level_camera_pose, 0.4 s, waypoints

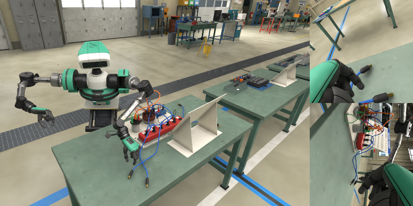R -640 738 1008, 45 64 -63, 86 -12 49, 15, tips 15 26 124, 15 69 125, 6 43 74, -10 40 66, -21 39 59. L -106 832 812, 0 98 -21, -82 13 56, 20, tips 15 -22 124, 15 -71 125, 7 -44 74, -10 -41 66, -21 -39 60. Base. Camera 917, 2 48 88, 100 -4 0
R340685502545564437586488549015t500500500i500500500m500500500r500500500l500500500 L473708453500598479418513556020t500500500i500500500m500500500r500500500l500500500 B500500500

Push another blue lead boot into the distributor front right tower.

Rm500501500l501500500 L475723448501597477418514555020r500500499l500500499
